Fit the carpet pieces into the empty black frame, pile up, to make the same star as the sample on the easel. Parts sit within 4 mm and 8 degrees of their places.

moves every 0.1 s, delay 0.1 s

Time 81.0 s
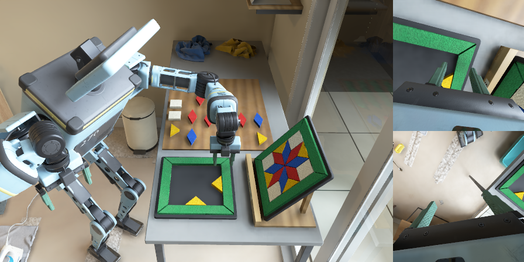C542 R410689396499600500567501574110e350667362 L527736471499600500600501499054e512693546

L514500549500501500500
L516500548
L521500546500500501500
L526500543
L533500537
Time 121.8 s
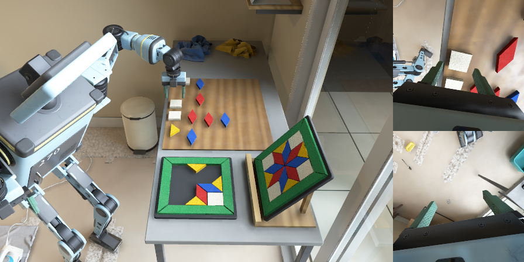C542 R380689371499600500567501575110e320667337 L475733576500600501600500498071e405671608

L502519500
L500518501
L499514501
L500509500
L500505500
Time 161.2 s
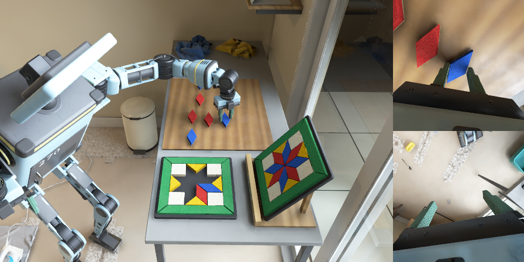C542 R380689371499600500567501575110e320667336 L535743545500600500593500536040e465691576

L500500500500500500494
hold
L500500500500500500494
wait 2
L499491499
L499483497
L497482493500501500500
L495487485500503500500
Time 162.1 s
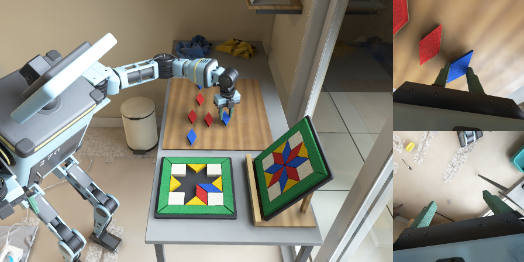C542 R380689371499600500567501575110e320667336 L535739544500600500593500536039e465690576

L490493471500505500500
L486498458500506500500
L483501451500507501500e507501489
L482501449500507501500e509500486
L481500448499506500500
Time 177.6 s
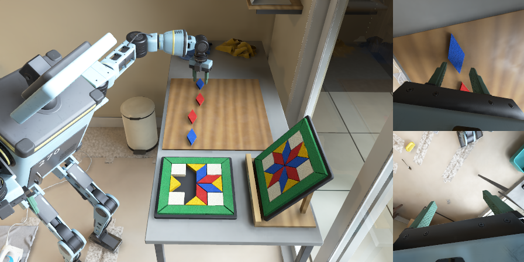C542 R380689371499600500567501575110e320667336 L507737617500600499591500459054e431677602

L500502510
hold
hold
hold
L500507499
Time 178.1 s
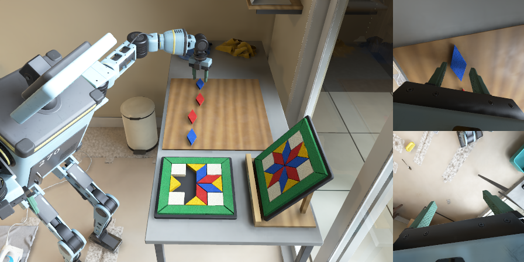C542 R380689371499600500567501575110e320667336 L507738621500600500592500460054e432677602

L499512499499500501500
L500512499
L500509499500500500500
L500505499
hold
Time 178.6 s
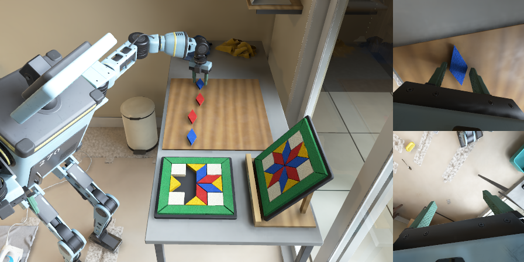C542 R380689371499600500567501575110e320667336 L507743620499600499592500460054e433678602

hold
hold
L500500500500500500494
hold
L500500500500500500494
L500500500500500500494
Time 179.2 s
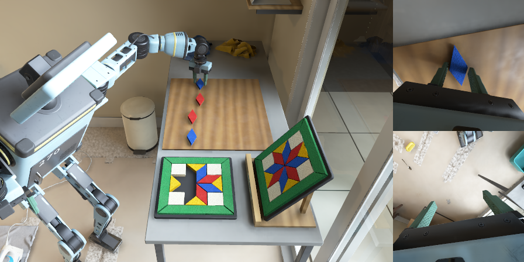C542 R380689371499600500567501575110e320667336 L507743620500600499592500460044e433678602

L500500500500500500494
L500500500500500500494
L500500500500500500494
hold
L500500500500500500494
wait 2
L500491499
L500483497
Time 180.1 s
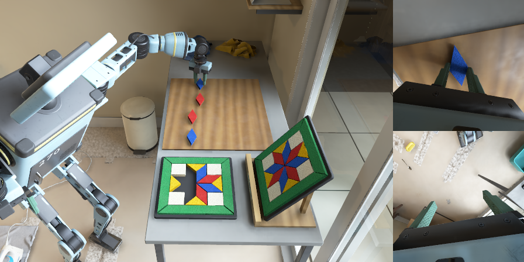C542 R380689371499600500567501575110e320667336 L507743620500600499592500460039e433678602

L499483493500498500500e494499502
L499488486500495500500e494502503
L497494471500493500500e491499504
L495498457499491500500
L494500449499490500500
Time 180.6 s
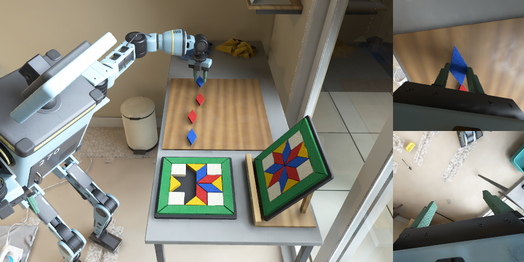C542 R380689371499600500567501574110e320667336 L506736613500600499594500466039e430677603

L495500447499489500500
L495501447499489501500
L494501447499490501500
L494500446500490500500
L494500446500489500500
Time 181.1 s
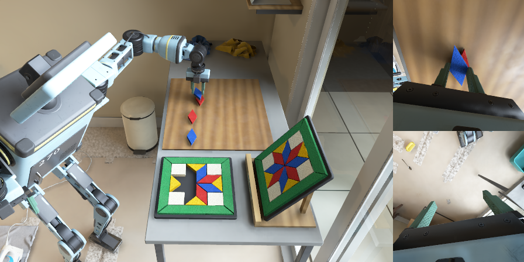C542 R380689371499600500567501575110e320667336 L503736585500600499599500484039e428675603

L494500446499489500500
L495500447499490501500
L495500447499490501500
L494500447500489500500
L494500447500489500500
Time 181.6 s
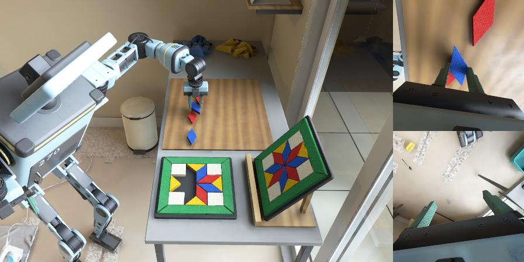C542 R380689371499600500567501574110e320667336 L500736557500600499600500504039e435677600

L494500447500490500500
L494500447500490501500
L494500447500489501500
L494500447500489500500e532514474
L494500447500490500500e532511470
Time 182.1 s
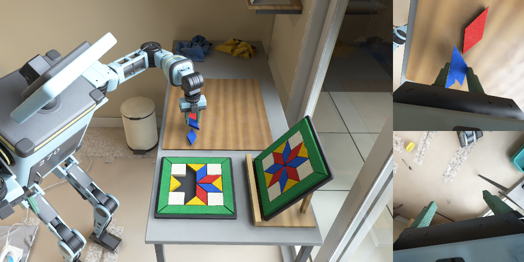C542 R380689371499600500567501575110e320667336 L496736528500600500597500523039e451685591

L494499447499490500500
L494500447499489500500
L494500447500489500500
L494500447500490500500
L494500447500490500500
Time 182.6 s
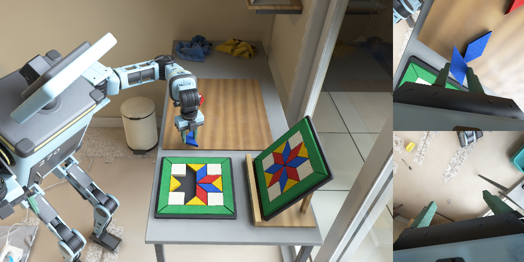C542 R380689371499600500567501575110e320667336 L493736500500600500591500542039e467691572

L494500448500490500500
L494500448500489500500e518505453
L494501448500489500500e515503452
L494502448500490500500e512502451
L494504452500490499500
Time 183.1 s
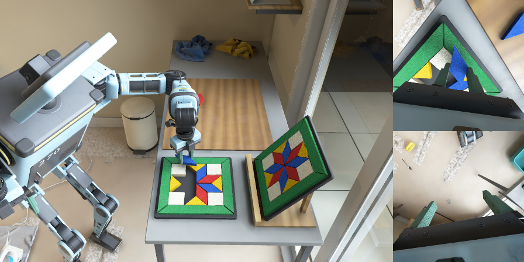C542 R380689371499600500567501574110e320667336 L489736472500600500581500559039e478695547

L496505465499492499500
L498506479499494500500
L499504491
L499501497
hold
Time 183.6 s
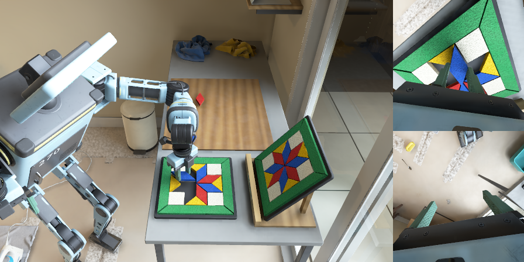C542 R380689371499600500567501575110e320667336 L487738455500600499572501569039e481697531

hold
L501502501500499500500
L502504501
L502506501500499500500
L500507501
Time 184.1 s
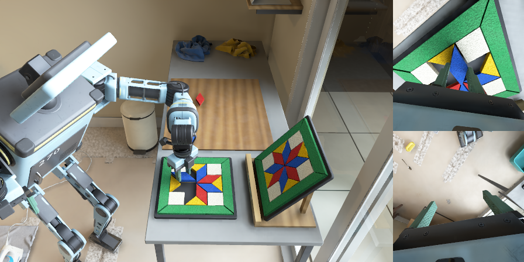C542 R380689371499600500567501575110e320667336 L488739455500600499572501570039e480698531

L498507500
L498506500
hold
hold
hold
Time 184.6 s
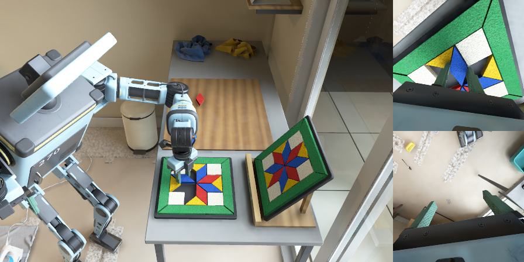C542 R380689371499600500567501574110e320667336 L487742455500600499571501570039e480699532

L499500500500500500510
L500500500500500500508
L500500500
hold
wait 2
L500492501500500500507
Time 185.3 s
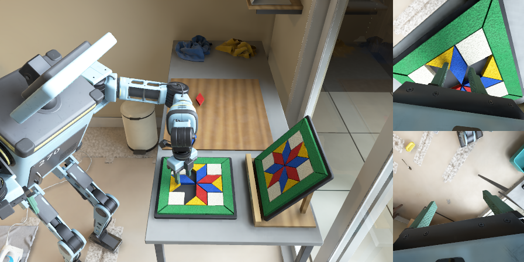C542 R380689371499600500567501575110e320667336 L487742455500600499571501570047e480699532

L500485503
L501484507500501500500
L501489514500503500500
L502494528500504500500
L504498542500505500500
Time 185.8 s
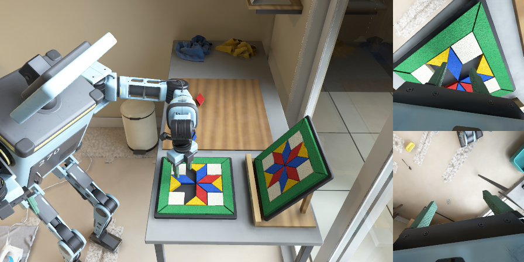C542 R380689371499600500567501575110e320667336 L488736460500600499573501568054e480697535

L505500550500506500500e490494547
L505501552501506500500e487492549
L505500552501506500500
L504500552500506501500
L505500552500506501500
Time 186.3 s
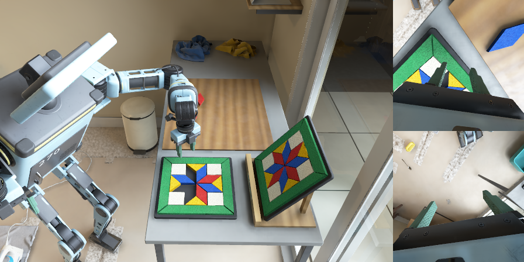C542 R380689371499600500567501575110e320667336 L490736487501600500580500560054e474694559

L505500552500506500500
L505500552500506500500
L505500552500506500500
L505500552501506500500
L504500552501506500500
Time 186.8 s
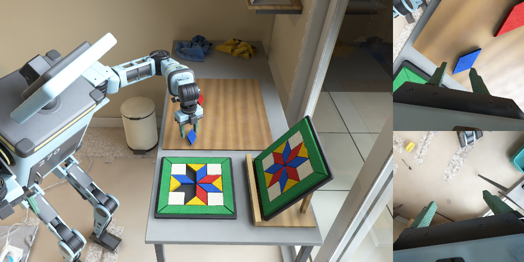C542 R380689371499600500567501575110e320667336 L493736515500600499587500550054e460689582

L505500552500505500500
L505500552500505500500
L505501551500506500500
L505503548501506500500
L503504536501505500500
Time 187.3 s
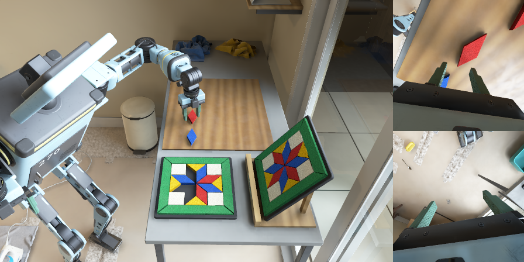C542 R380689371499600500567501575110e320667336 L496736543500600500592500540054e442681597

L502505522500503500500
L501503510500502499500
hold
hold
hold
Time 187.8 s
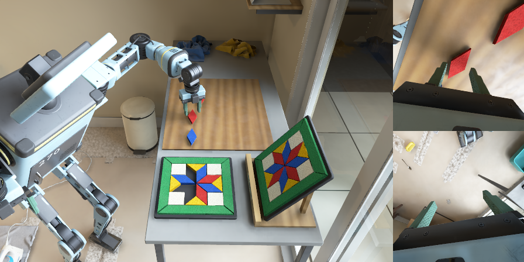C542 R380689371499600500567501574110e320667336 L496738551501600500593499536054e436677600

L500506499
L499512499500500501500
L499512500
L500509500
L500505500
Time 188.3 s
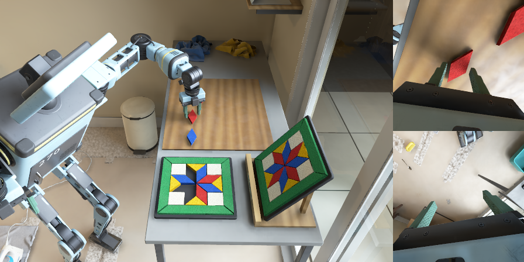C542 R380689371499600500567501575110e320667336 L496742551500600500593500536054e437678600

hold
hold
hold
L500500500500500500494
hold
L500500500500500500494
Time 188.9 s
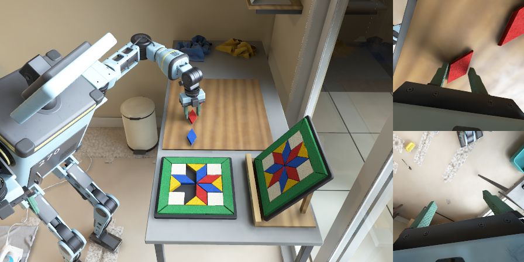C542 R380689371499600500567501575110e320667336 L496743551500600500593500536048e437678600

hold
L500500500500500500494
Le501504500
L500500500500500500494
hold
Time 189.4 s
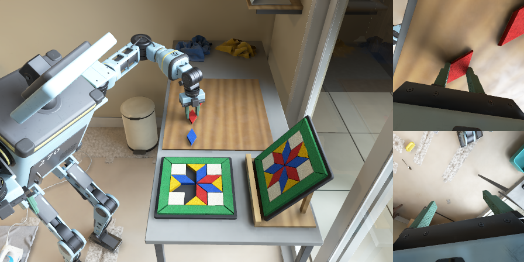C542 R380689371499600500567501574110e320667336 L496743551500600500593500536039e437679600

L500500500500500500494
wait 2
L500491499
L500483497
L500483492500503500500
L499488485500507500500
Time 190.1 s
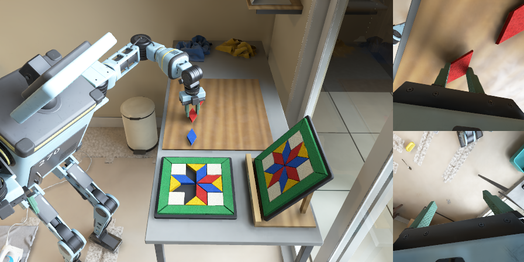C542 R380689371499600500567501574110e320667336 L496739550500600500593500536039e437679600

L498493471500511500500
L497497458500514500500
L496500450500516500500
L496501448500516500500
L496500448500515500500
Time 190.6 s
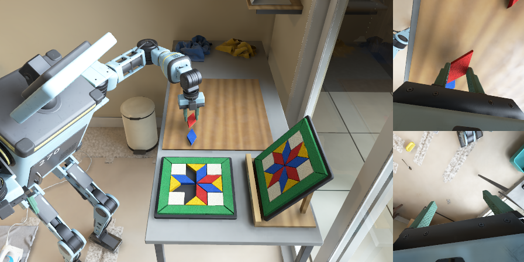C542 R380689371499600500567501574110e320667336 L495736533500600500599500515039e447683594

L496500448499515500500
L496500448499516500500
L495500449500516500500e531511462
L495500448500516500500e529508461
L496500448500515500500
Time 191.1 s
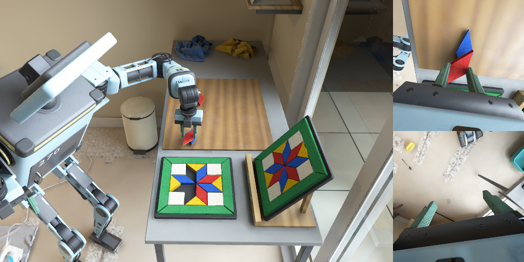C542 R380689371499600500567501575110e320667336 L492736505500600500599500486039e464691577

L496500449500515500500
L496500449500516500500
L496500449499516500500
L496500448499516500500
L496500448500515500500e512501452
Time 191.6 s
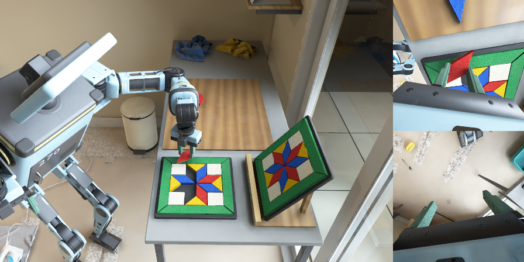C542 R380689371499600500567501575110e320667336 L490736478500600500591500458039e477695552

L496501449500515499500e509499452
L496502450500516499500e506499452
L496504454500515500500
L497506465499512500500
L498507479499509499500
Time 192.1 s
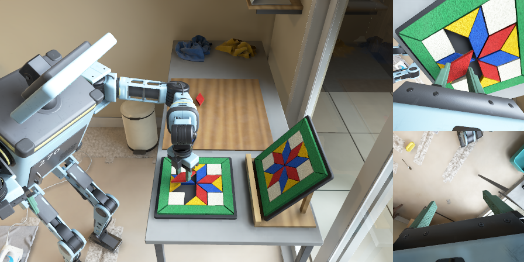C542 R380689371499600500567501575110e320667336 L488736451499600501575501434039e481696526

L500505491
L500501498500501500500
L500500500
hold
hold
L501502501
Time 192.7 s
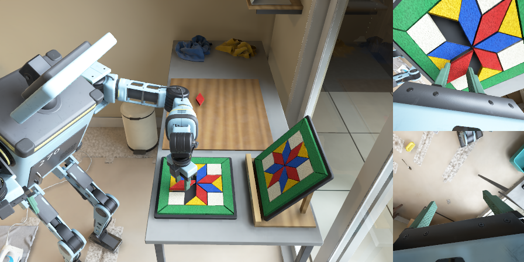C542 R380689371499600500567501575110e320667336 L487738445500600500569500428039e481696521

L501504501
L501506501
L500507501
L499507500
L498505500
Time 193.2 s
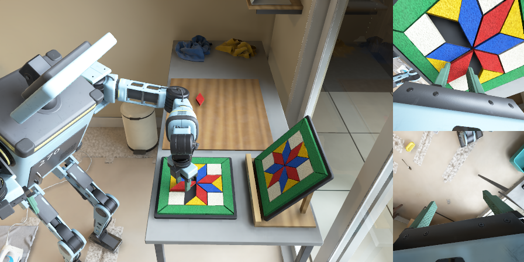C542 R380689371499600500567501575110e320667336 L487741445500600500569500428039e481698521

L498503499
hold
L500500500
hold
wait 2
L500500500500500500510
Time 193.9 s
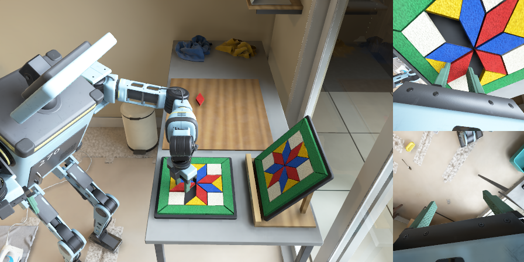C542 R380689371499600500567501575110e320667336 L487742445500600500569500428039e480698521

L500500500500500500508
hold
hold
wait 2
L500492501500500500507
L500485502
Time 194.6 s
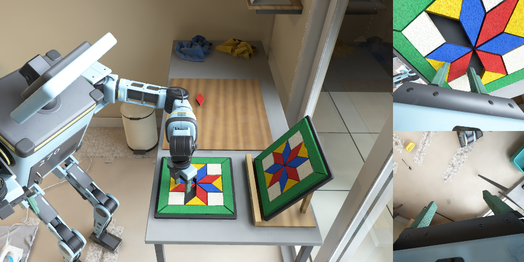C542 R380689371499600500567501575110e320667336 L487742445500600500569500428047e480698521

L501484507500499500500
L502489514500498500500
L504494528500497500500
L506498542500497500500
L506500550500496501500e496496549
